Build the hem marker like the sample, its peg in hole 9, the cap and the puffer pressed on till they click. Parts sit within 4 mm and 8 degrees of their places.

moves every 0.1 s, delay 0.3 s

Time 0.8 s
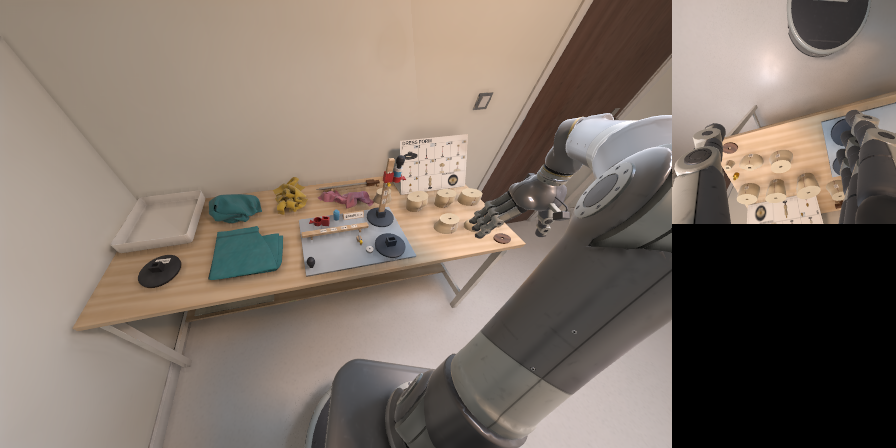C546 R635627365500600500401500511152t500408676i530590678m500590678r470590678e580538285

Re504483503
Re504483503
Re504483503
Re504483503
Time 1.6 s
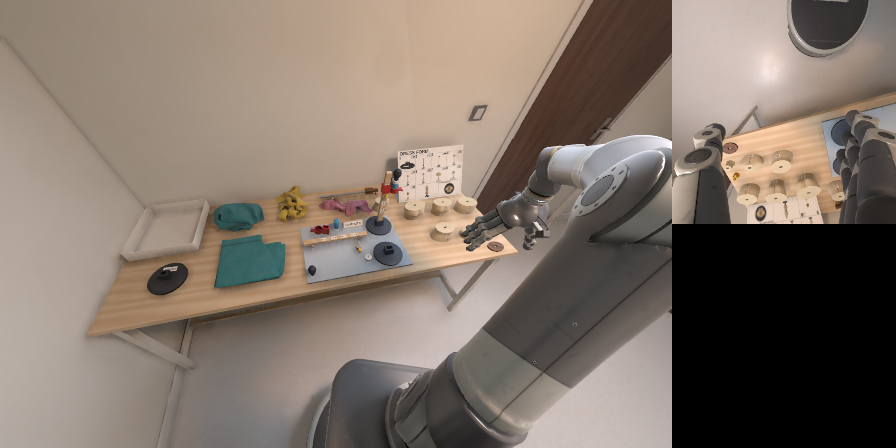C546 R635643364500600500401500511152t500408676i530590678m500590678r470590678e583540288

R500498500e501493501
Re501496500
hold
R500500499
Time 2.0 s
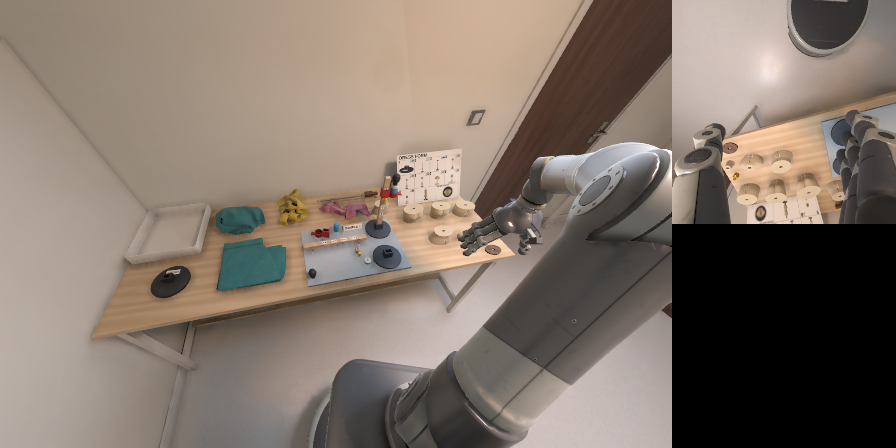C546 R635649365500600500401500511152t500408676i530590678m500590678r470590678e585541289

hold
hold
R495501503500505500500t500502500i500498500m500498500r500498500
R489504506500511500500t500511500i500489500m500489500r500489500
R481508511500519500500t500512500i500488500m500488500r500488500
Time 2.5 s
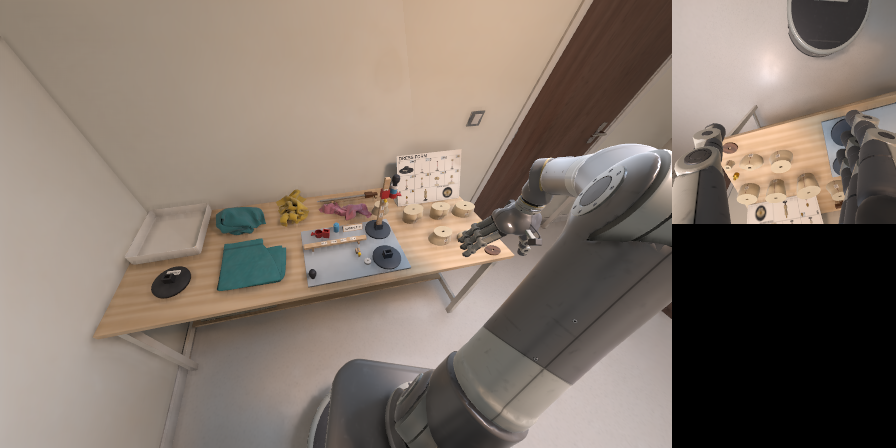C546 R635649364500600500401500511152t500408676i530590678m500590678r470590678e585541289

R474511515500526500500t500510499i500489499m500489499r500489499
R469514518500531500500t500508499i500490499m500490499r500490499
R467515518500533500500t500507500i500489500m500489500r500489500
R466514518500533500500t500506500i500488500m500488500r500488500
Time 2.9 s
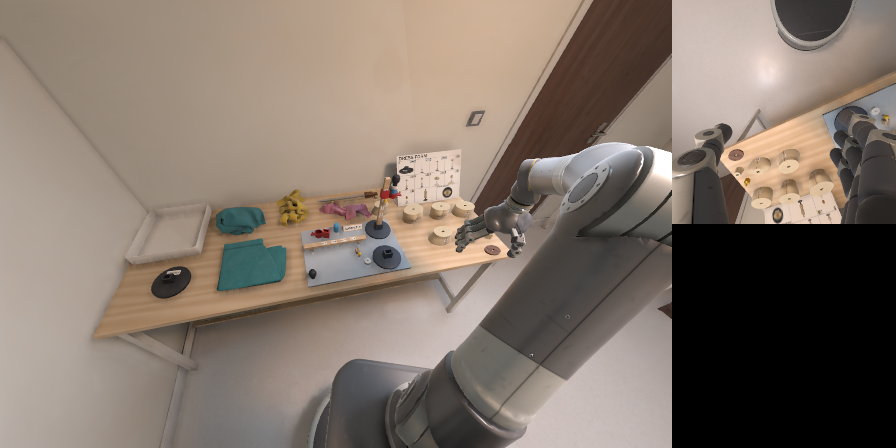C546 R629652368500600500406500533137t500418677i530579679m500579679r470579679e583541291

R467513518500533500500t500507500i500488500m500488500r500488500
R467514518500533500500t500508499i500488500m500488500r500488500
R467514519500533500500t500508499i500488500m500488500r500488500
R467514518501533500500t500509499i500488500m500488500r500488500
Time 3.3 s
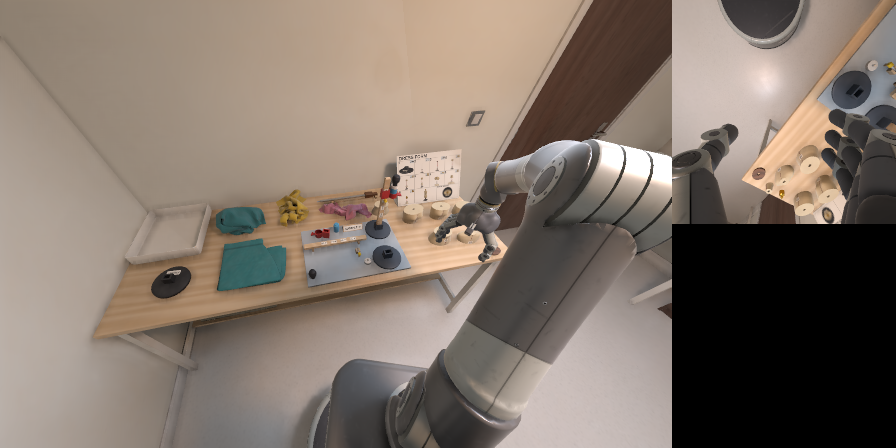C546 R614658376500600500434500575116t500426676i530565678m500565678r470565678e577542297

R467514518501533500500t500510500i500488500m500488500r500488500
R467514518500533500500t500511500i500488500m500488500r500488500
R467515519500533500500t500511500i500488500m500488500r500488500
R467516519501533500500t500511500i500495500m500495500r500495500
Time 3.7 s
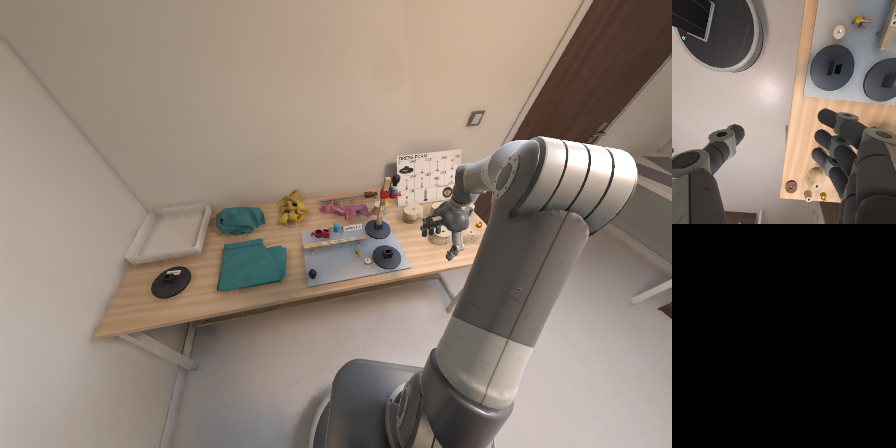C546 R598666385500600500486500599089t500436676i530549678m500549678r470549678e569544306

R467515518501533500500t500511500i500495500m500495500r500495500
R467515518500533500500t500512500i500497500m500497500r500497500
R467517518500533500500t500512500
R467517518501533500500t500504500i500497500m500497500r500497500
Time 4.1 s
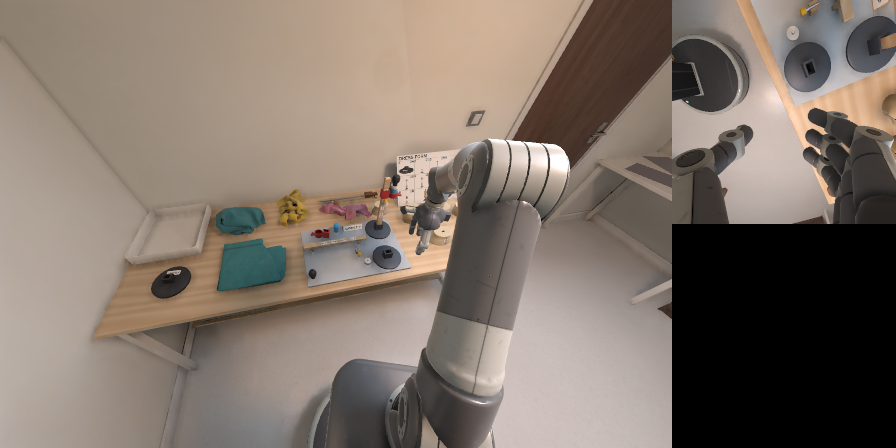C546 R585672392500600500531500595069t500447676i530540678m500540678r470540678e563547312

R468516518501533500500t500514497i500491498m500491498r500491498
R468517518500533500500t500503500i500498500m500498500r500498500
R467518519500533500500t500515497i500494499m500494499r500494499
R466518519501533500500t500498501i500504501m500504501r500504501
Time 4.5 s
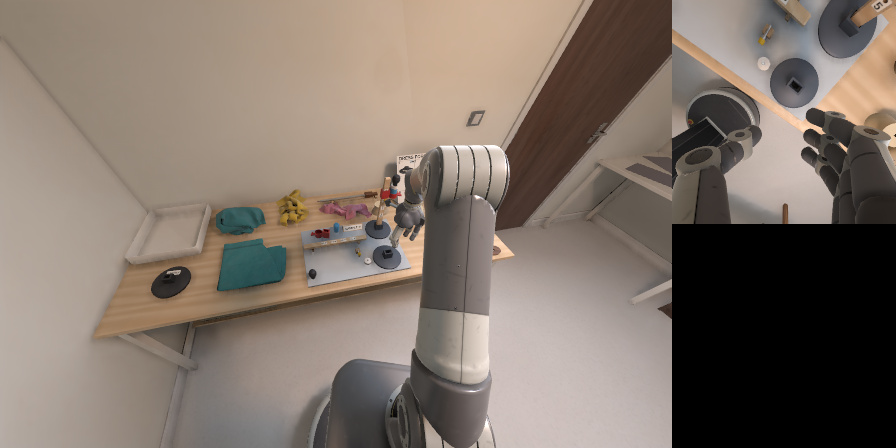C546 R570679400500600500574500568055t500458676i530536678m500536678r470536678e553553320

R467518518501534500500
R468518518501534500500
R467519518501533500500
R467519518500533500500
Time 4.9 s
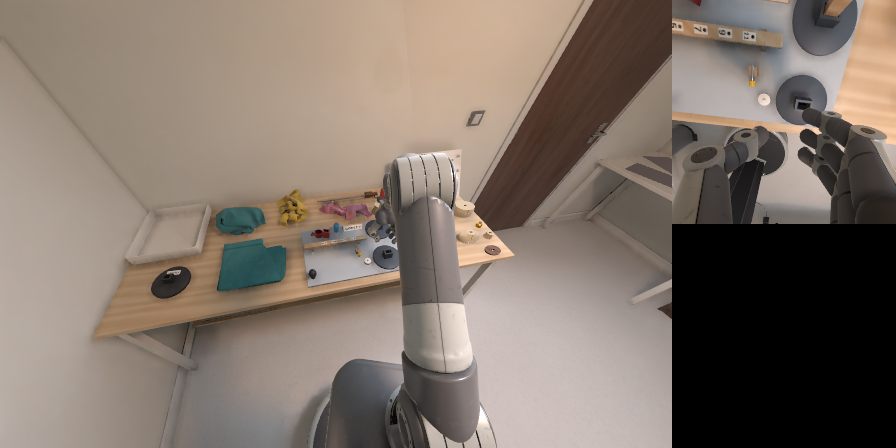C546 R553688409500600500599500516046t500464675i530534678m500534678r470534678e539564329

R467519518500533500500i500501500m500501500r500501500
R468520519501533500500
R468520519501533500500
R467519518501533500500
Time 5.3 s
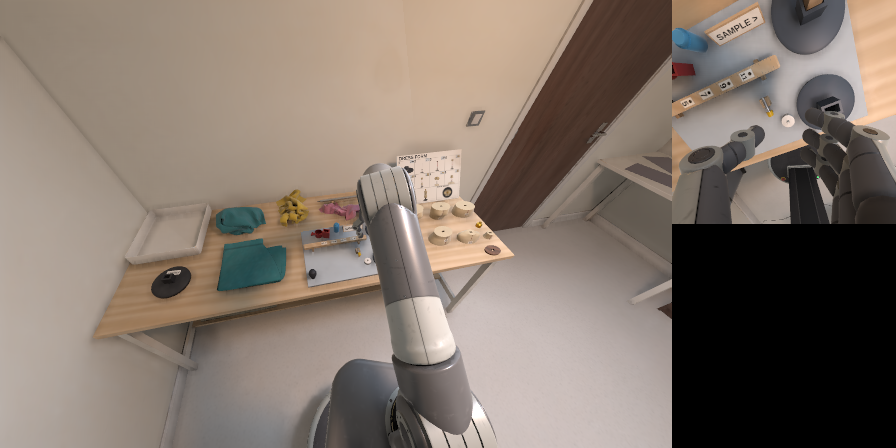C546 R540696416500600499596500471051t500462676i530536678m500536678r470536678e529572333

R467519518501533500500
R468519518501532500500
R470519517500530500500
R475515514500526500500
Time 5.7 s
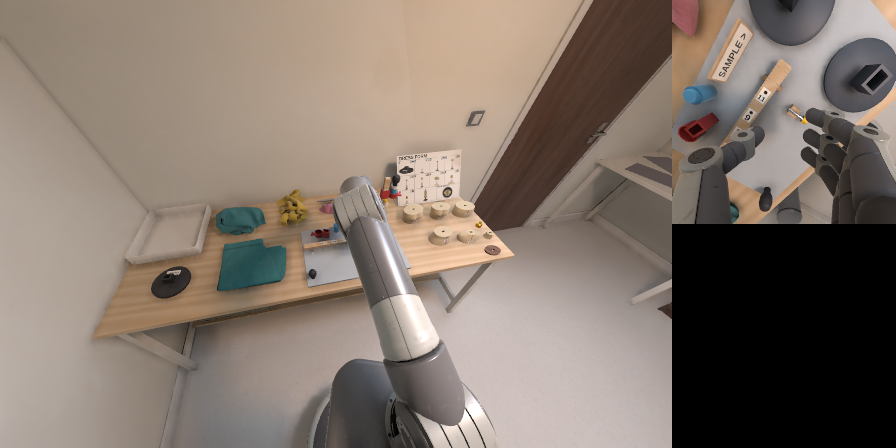C546 R525704424500600500569500428051t500461676i530536678m500536678r470536678e518586338

R480512511501521500500
R487508508501514500500
R492505505501508500500
hold
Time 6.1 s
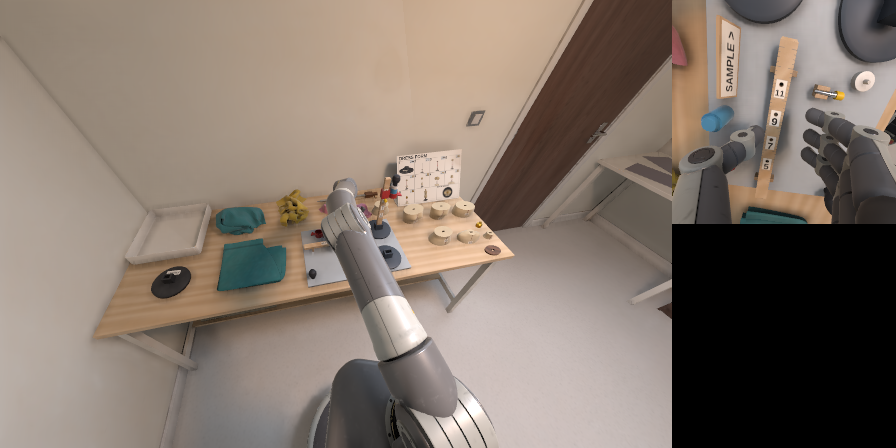C546 R513712431500600499532499405052t500461676i530536678m500536678r470536678e512602340

hold
R500499500500500501500
hold
hold
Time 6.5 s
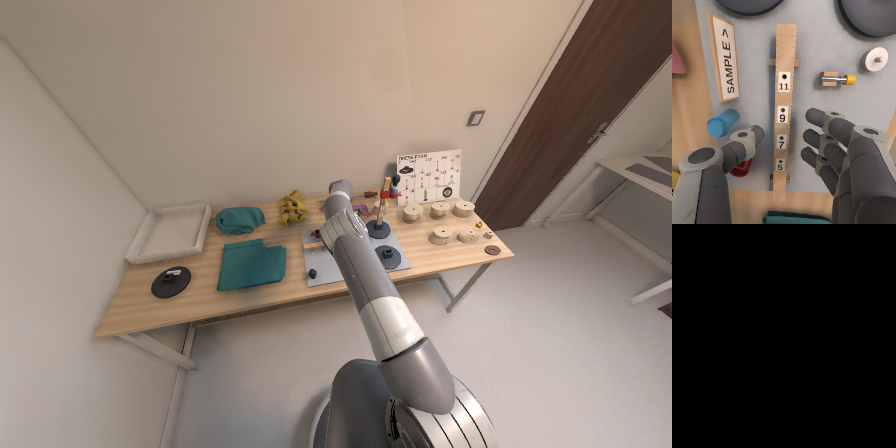C546 R510714433501600500521500402052t500461676i530536678m500536678r470536678e510608341

hold
R499504502t500504500i500496500m500496500r500496500
R498509505501499500500i500495500m500495500r500495500
R498515505t500504500i500495500m500495500r500495500
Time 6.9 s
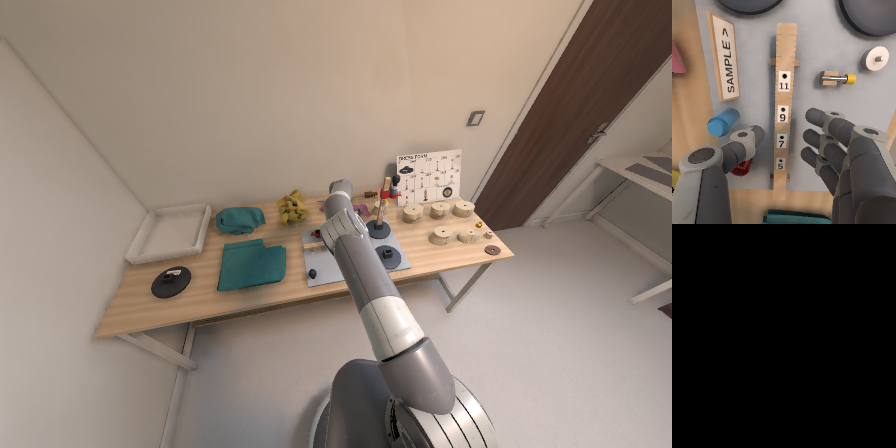C546 R510714433500600500521500402052t500461676i530536678m500536678r470536678e511608341

R498517503t500508500i500495500m500495500r500495500
R499515502t500504500i500495500m500495500r500495500
R500512501t500504500i500495500m500495500r500495500
R500507500t500504500i500495500m500495500r500495500
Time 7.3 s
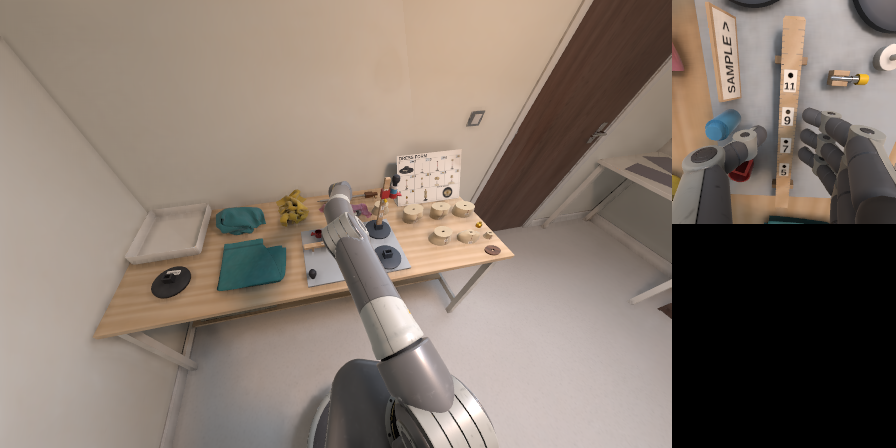C546 R509719434500600500522500402043t500465676i530532678m500532678r470532678e512612342

Rt500501500i500499500m500499500r500499500
Rt500506498i500497499m500497499r500497499
Rt500514496i500492498m500492498r500492498
Rt500522492i500488496m500488496r500488496
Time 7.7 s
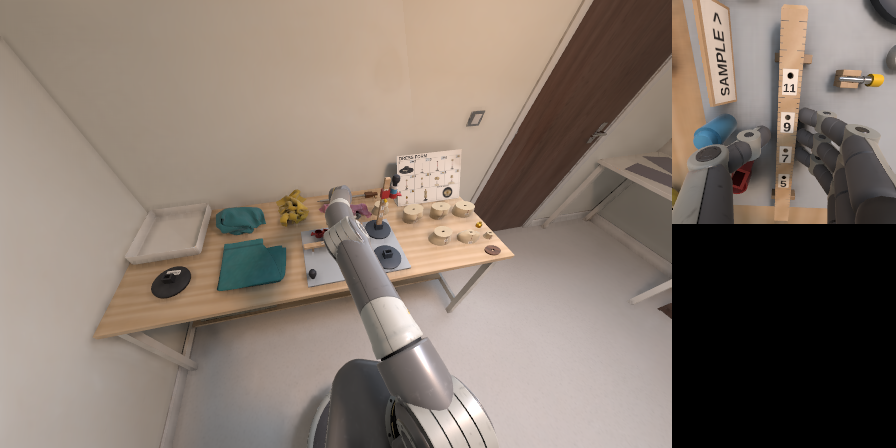C546 R509723435500600500522500402032t500471676i530526678m500526678r470526678e512616343

Rt500501502i500497501m500497501r500497501
Rt500501500i500499500m500499500r500499500
Rt500512496i500493498m500493498r500493498
Rt500523489i500488495m500487495r500487495
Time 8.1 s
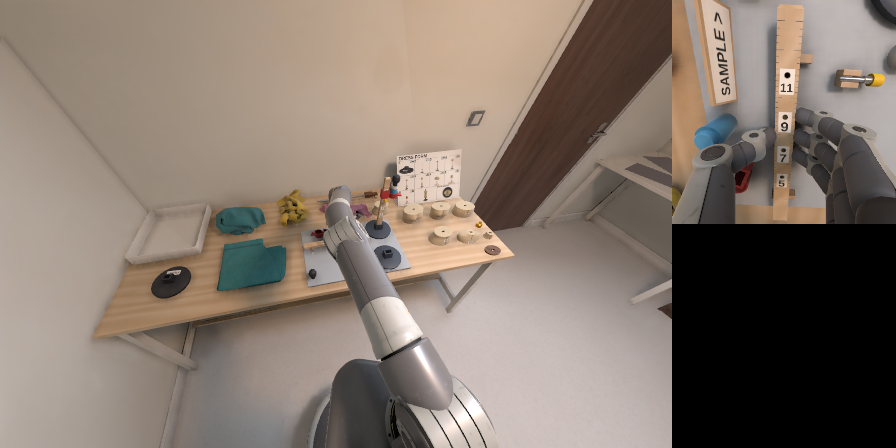C546 R508723435500600501522501402021t500478674i530522677m500522677r470522677e512616343

Rt500524489i500488495
Rt500524490i500486496m500486496r500486496
Ri500487496
hold
Rr500486495
R500499500
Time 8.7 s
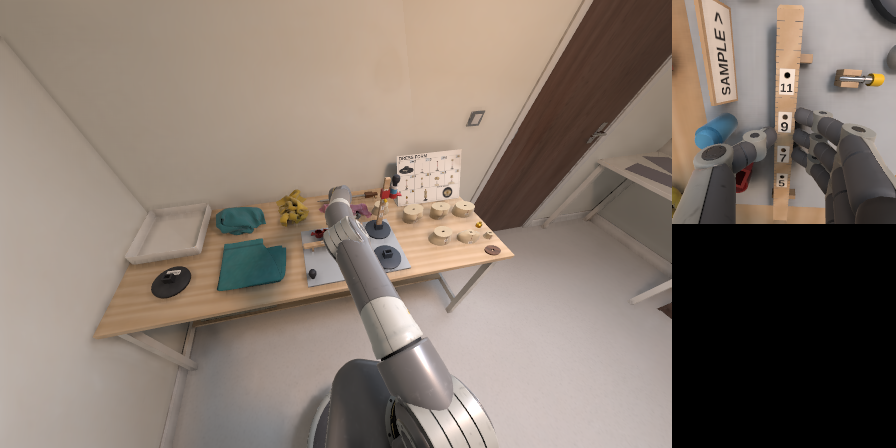C546 R508723435500600501522501402019t500479674i530521677m500521677r470522677e512616343

R501493500
R502483499500498499500
R508471497500490499500
R517463494500480499500
R526458491501472498500
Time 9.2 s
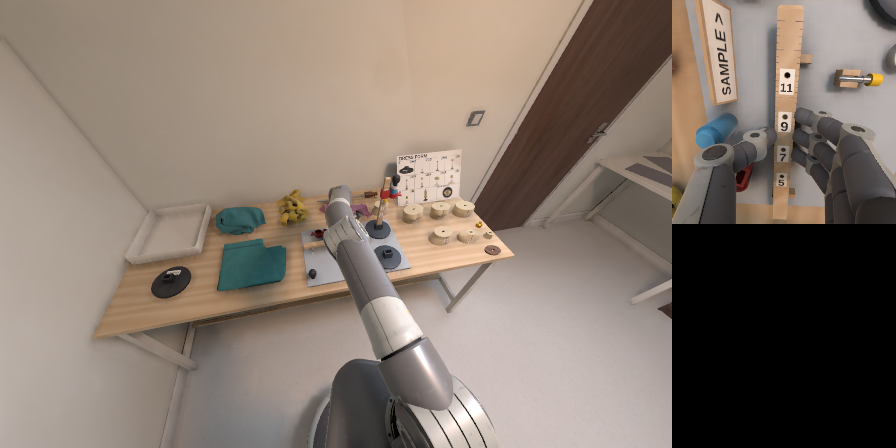C546 R509722435500600501522501402019t500478674i530521677m500521678r470521677e512615343

R532457489501466496500
R533457488503465494500
R534457488505467493500
R533458486508469493500
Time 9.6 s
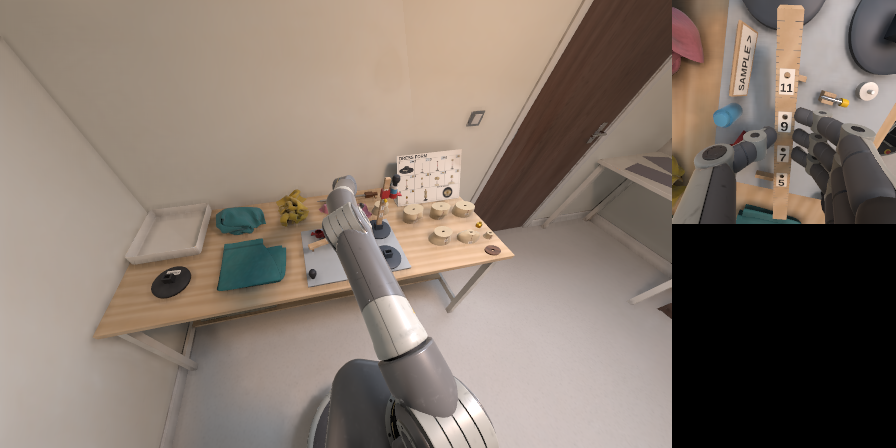C546 R517704432502600503554501416019t500478674i530521677m500521678r470521677e513594338

R533461486510471493500
R532466487513474493500
R530471488515476494500
R527477488517479495500
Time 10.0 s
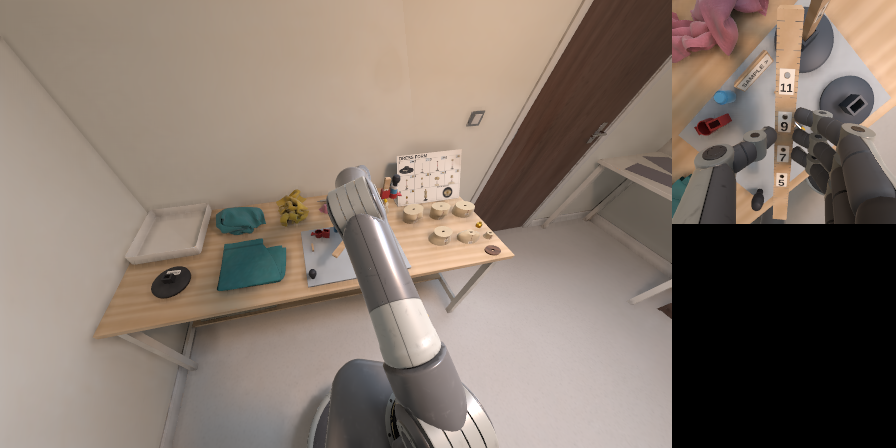C546 R531688428507599514585501448019t500478674i530521677m500521678r470521677e516575331

R524482488517483497500
R519487491514488498500
R514491494512491499500
R510495495510493499500
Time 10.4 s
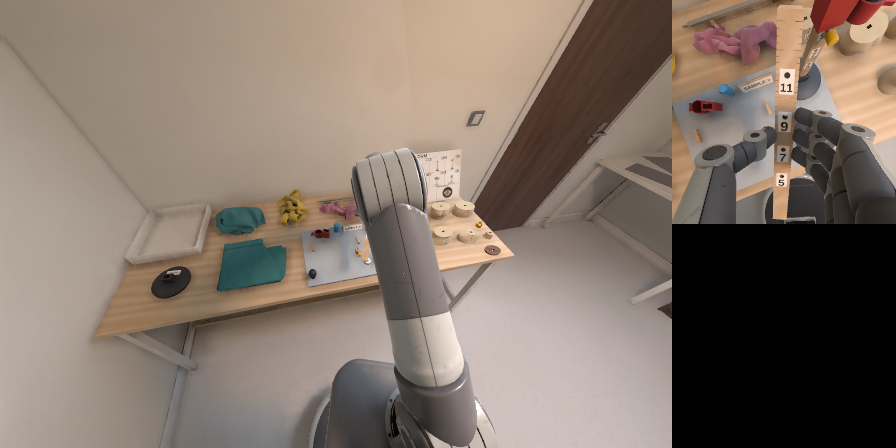C546 R544675423506592539599500484019t500478674i530521677m500521678r470521677e528553317

R509496496509495500500
R508497497507496500500
R508498497507496500500
R506498497508496501500
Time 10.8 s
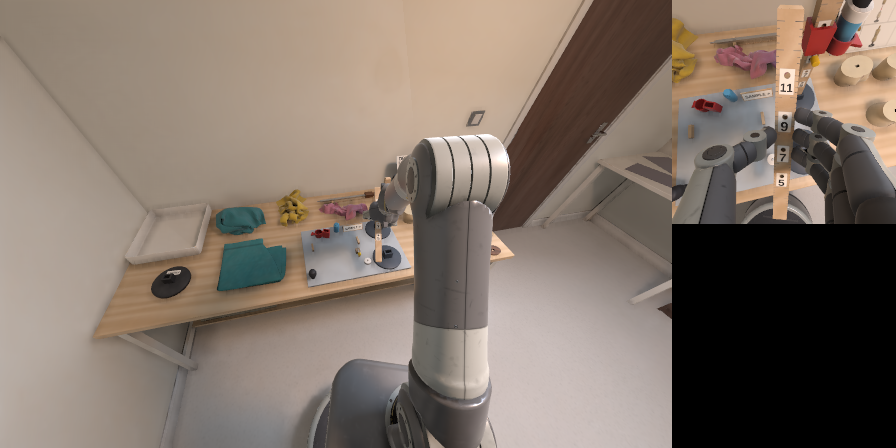C546 R550670420501582557600499499019t500478674i530521677m500521678r470521677e545545310

R507498496508496501500
R508499496509496501500e538505494
R508500496511495502500e541508495
R510500495514495502500
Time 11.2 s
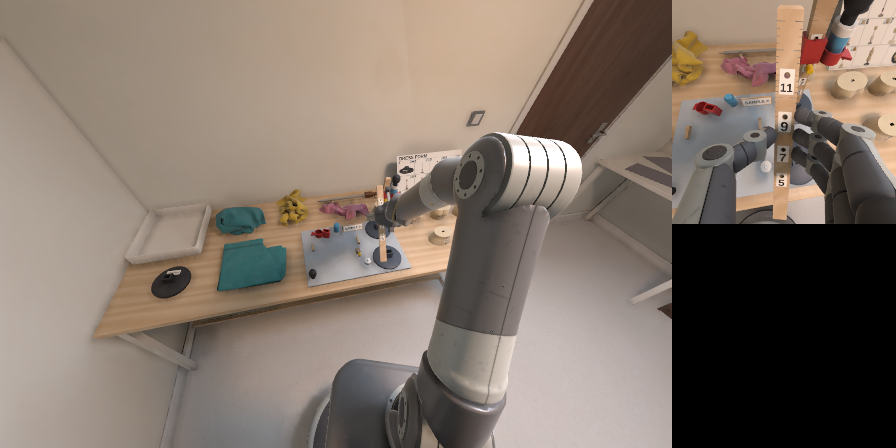C546 R554669419497575566600499505019t500478674i530521677m500521678r470521677e562544307

R514500494518494503500
R515501492522494504500e561531497
R515501492525495505500
R514502492526495505500e560550503
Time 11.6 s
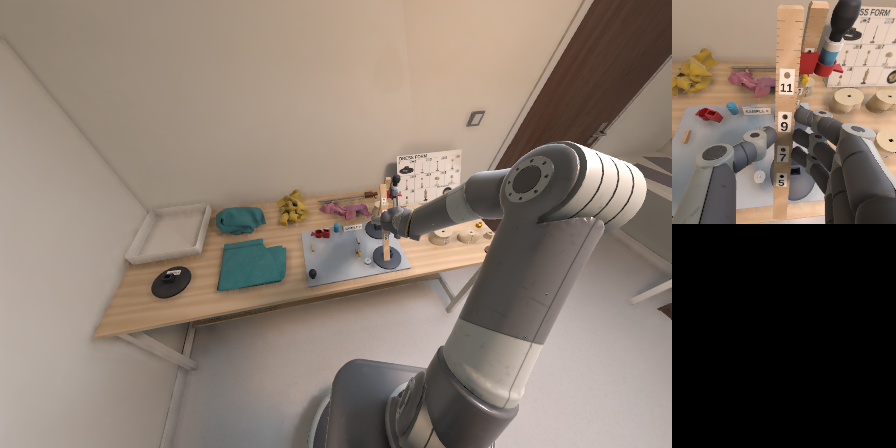C546 R557669417491563577599499512019t500478674i530521677m500521678r470521677e579547305

R515503493526496505500e554556504
R514504493524498505500
R510504494519499504500
R506503496513499503500
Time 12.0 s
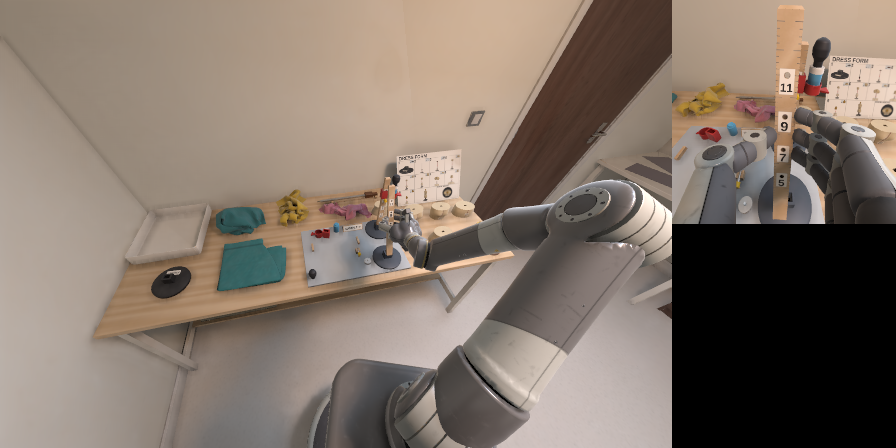C546 R564668414481526595598499520019t500478674i530521677m500521678r470521677e610569305

R503503498507500502500
hold
hold
hold
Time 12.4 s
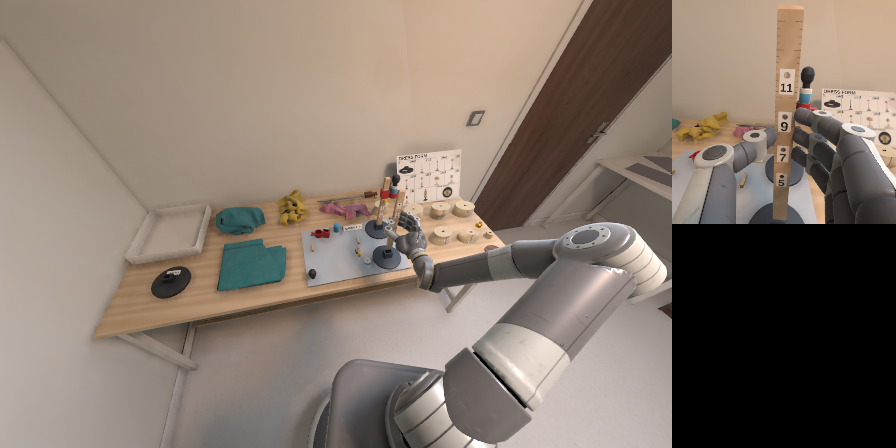C546 R568667412478501598598500522019t500478674i530521677m500521678r470521677e622585305

hold
R500502500501499500500
R500504498
R501506497501500501500
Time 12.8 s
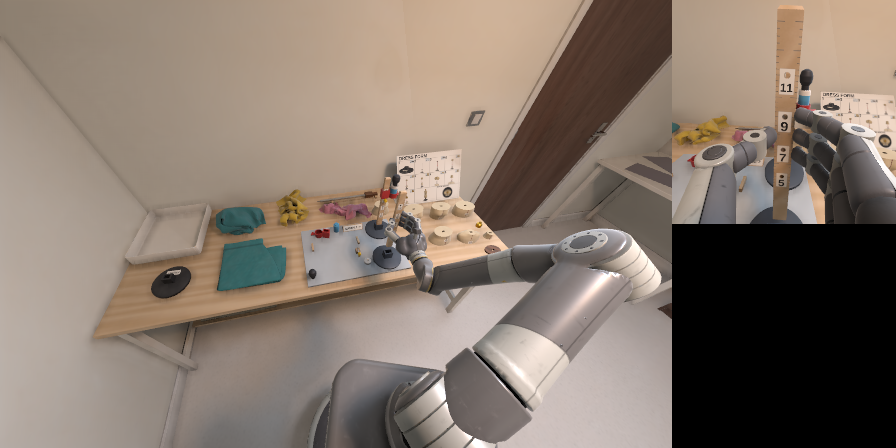C546 R568668412479500598598500521019t500478674i530521677m500521678r470521677e622586305

R500507497501500501500
R500509499
R500510500
R500513500
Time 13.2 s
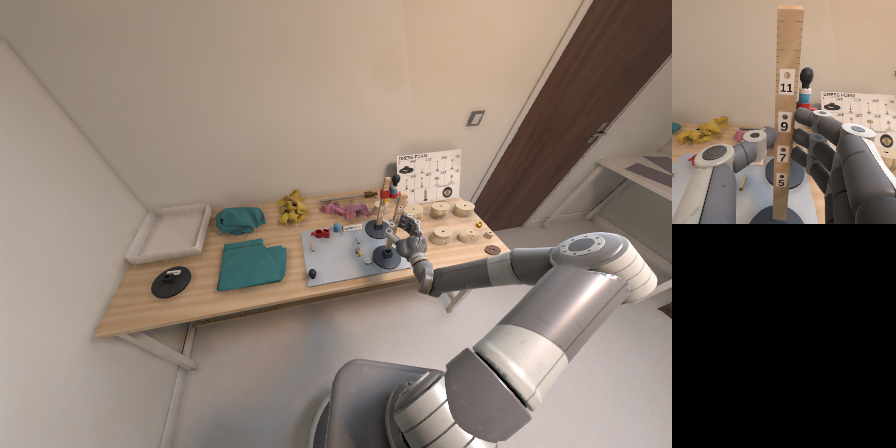C546 R568670411478498598598500522019t500478674i530521677m500521678r470521677e623588306

R500515499
R501520499t500524489i500486496m500486495
R500516501t500511496i500492499m500492498r500493499
R500511500t500488508i500506505m500503503r500507505e500510505
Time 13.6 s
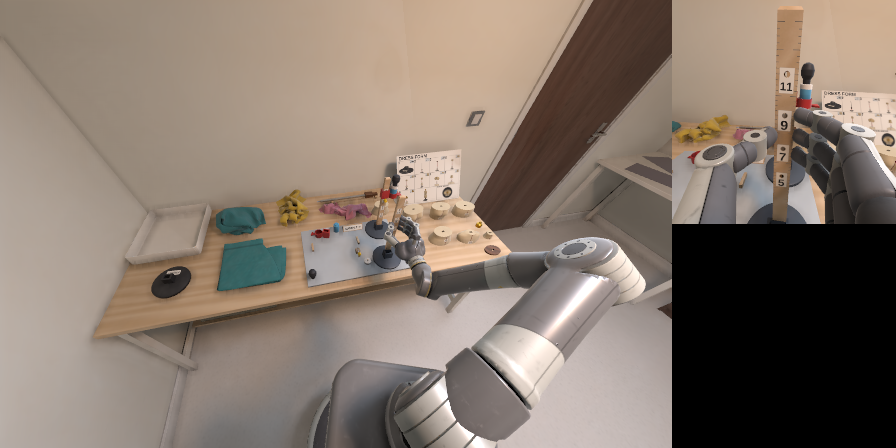C546 R568674411478498597597500522004t500488671i530515675m500515676r470515675e624593307

R500505500t500490508i500504505m500501503r500506505e499504503
R500502500t500492507i500502504m500499502r500503504e499501501
Rt500499503i500497501m500497501r500498501e499500501
Rt500503501i500495500m500495500r500496500
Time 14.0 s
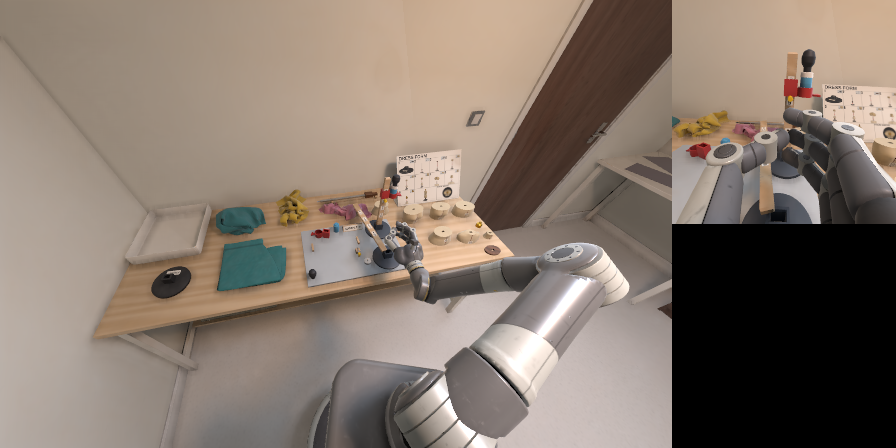C546 R568681411478498597597500522000t500492671i530510676m500514677r470511676e625600309

R500500500t500504500m500495500r500495500
Rm500494500r500496500
Rt500510496i500494498m500495498r500496498
Rt500520490i500489495m500489495r500491496
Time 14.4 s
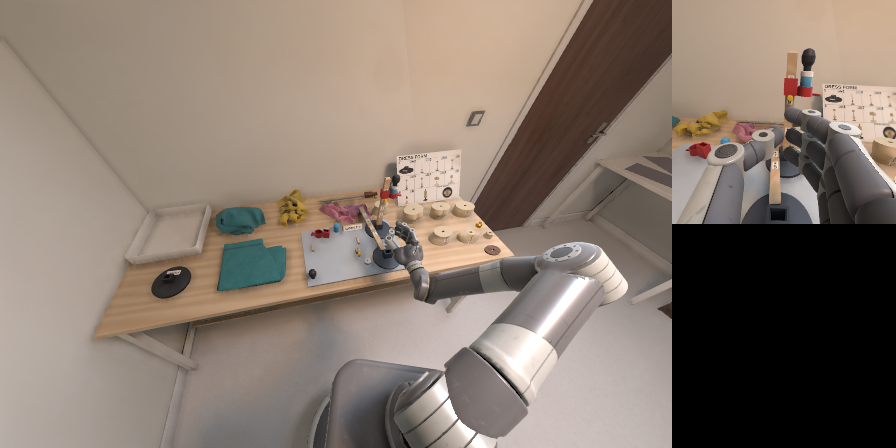C546 R568681411478498597597500522000t500489676i530508678m500511678r470510678e625600309

Rt500516492i500492496m500491495r500494497
Rt500507497i500499500m500493498r500499500
Rt500499500i500506503m500496499r500505502
R500500501498500499500t500496500i500508503m500498499r500507503
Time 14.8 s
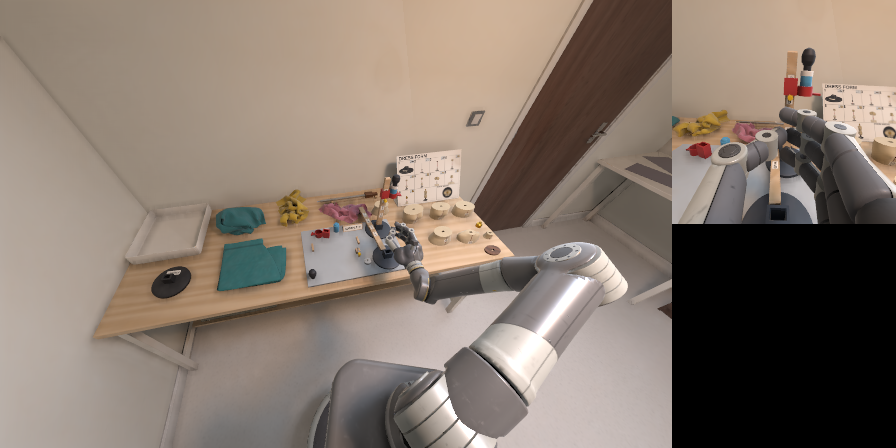C546 R568681411478498597597500522000t500494674i530500675m500512679r470503675e625600309

R499501502495500498500t500488501i500514503m500506500r500513503
R497503505489501496500t500479501i500521502m500516500r500521502
R496506510481501493500t500477501i500521501m500519500r500521501
R494507513475501491500i500517499
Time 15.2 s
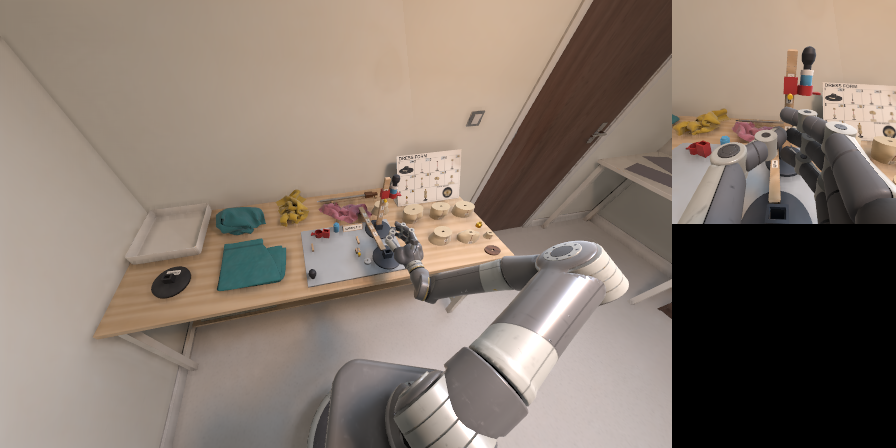C546 R568681411478500597597500522000t500491675i530505677m500512679r470507677e624599309

R493507513473501490500i500510499r500508499
R494507513473502490500
R495507513473502491500t500499500m500500499
R495507513474502492500
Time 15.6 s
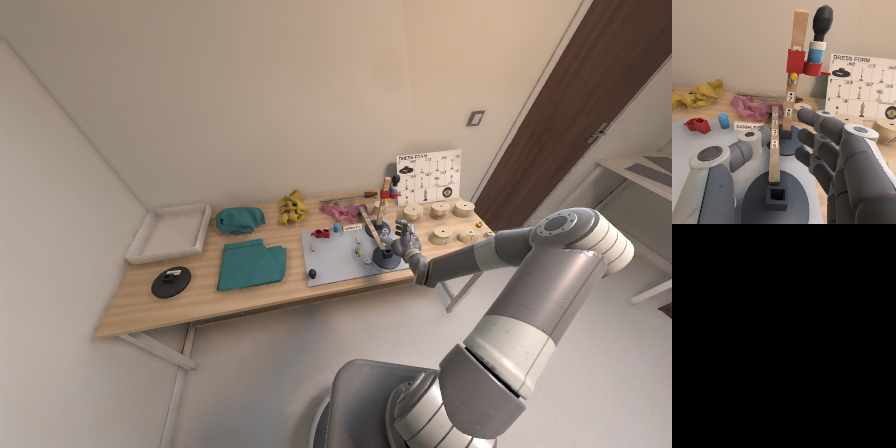C546 R566685416480531593597496522037t500469676i530527678m500530679r470528679e613580313

R495506512477502492500
R495507511479501493500
R495509511480501494500
R494511513481501494500
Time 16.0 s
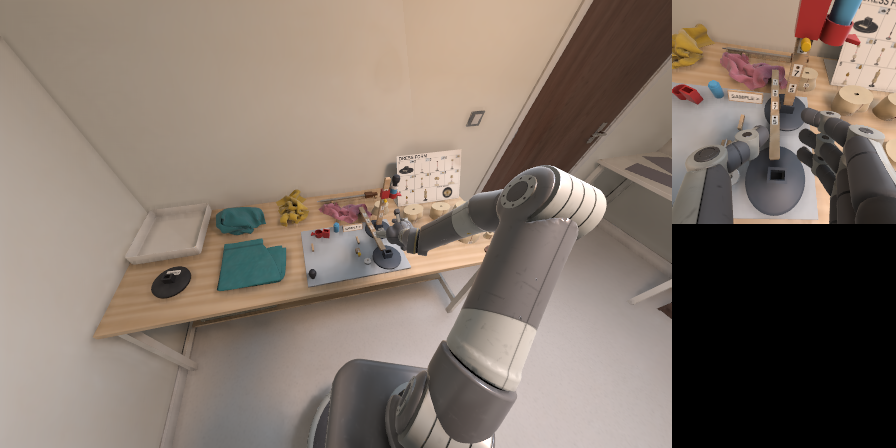C546 R564689421489565575597491522040t500467676i530531678m500530678r470531678e589562317

R493514514482501494500
R493519516482501493500
R493525520481501493500
R492529522480501493500
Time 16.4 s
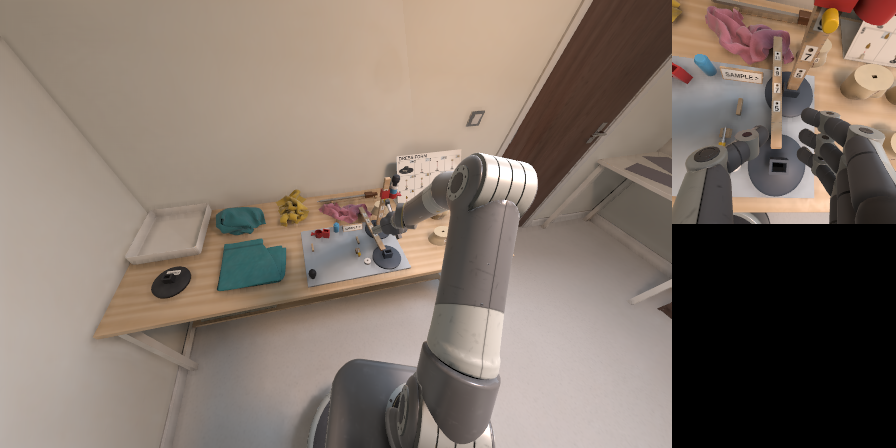C546 R561695427497587550596489525040t500467676i530531678m500530678r470531678e563561326

R492529520482501493500
R493525517485501494500
R495519512489501496500
R496513508492501497500
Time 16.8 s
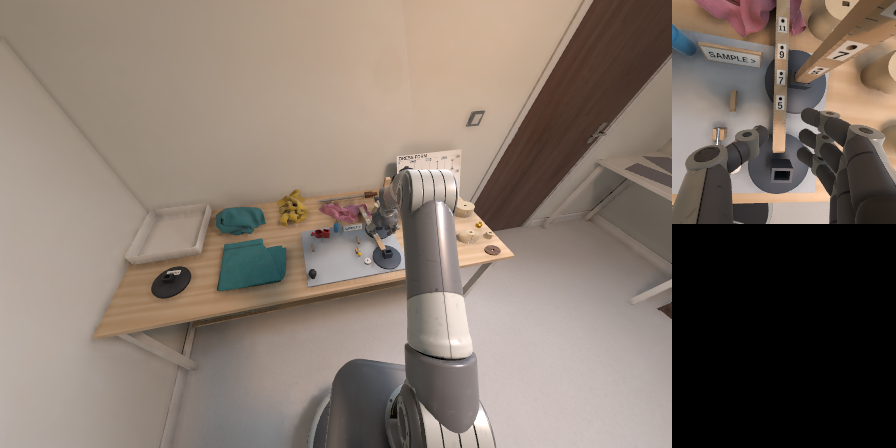C546 R558705434505596527595487527040t500467676i530531678m500530678r470531678e550574337

R498506504
R499502501
hold
R501500500
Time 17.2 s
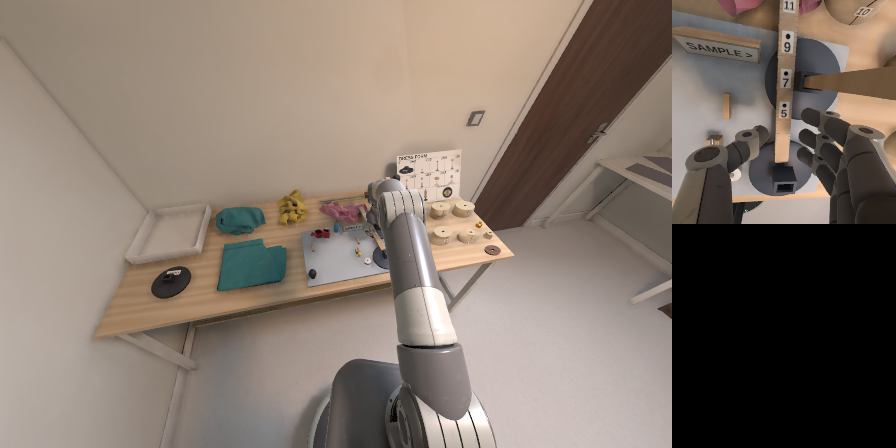C546 R556712439512599511595486528040t500467676i530531678m500530678r470531678e543594345

hold
hold
hold
R501507501499500500500
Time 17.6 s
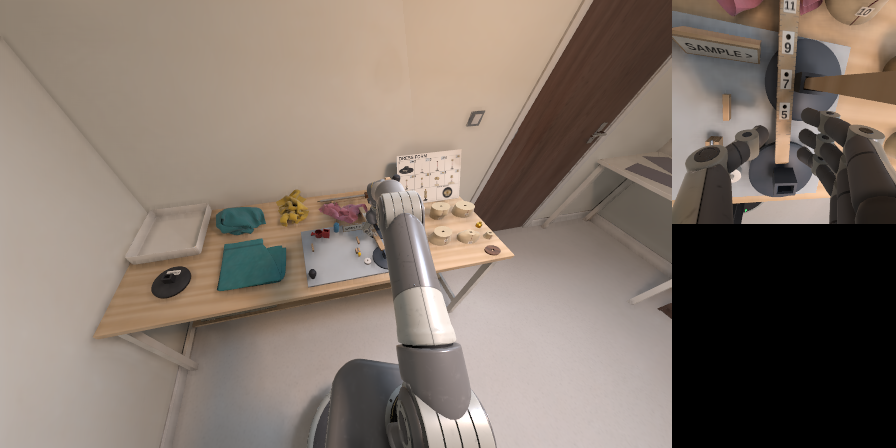C546 R556713439512599511595486528040t500467676i530531678m500530678r470531678e543595346

R502516503
R503521504
R503520504500500501500t500505499i500496500m500497500r500497500
R502517502t500505499m500496500r500496500
R501513501t500505500i500496500r500496500
